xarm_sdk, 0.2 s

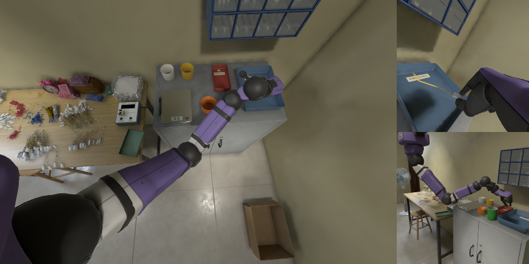R 546 432 306, 20 25 -95, 89 36 28, 0, tips 16 39 122, 16 60 122, 7 33 74, -8 29 67, -17 31 60. Base. Camera 205 55 813, 3 36 -93, 100 -8 0
arm.set_servo_cartesian([545.7, 432.3, 306.1, 163.3, -8.9, 114.8])
arm.set_gripper_position(0)
arm.move_thumb(16.0, 39.3, 122.3)
arm.move_index(16.3, 60.2, 121.9)
arm.move_middle(6.9, 32.5, 74.3)
arm.move_ring(-7.9, 29.1, 66.8)
arm.move_little(-17.4, 30.5, 59.6)
base.move(0.0, 0.0, 0.0)

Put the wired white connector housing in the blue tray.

arm.set_servo_cartesian([544.7, 432.8, 305.9, 163.3, -8.9, 114.8])
arm.move_thumb(16.7, 46.0, 119.9)
arm.move_index(17.0, 54.3, 120.9)
arm.move_middle(6.9, 32.5, 74.5)
arm.move_ring(-8.4, 29.1, 65.7)
arm.move_little(-16.4, 30.8, 59.5)
base.move(19.9, -0.3, 0.0)
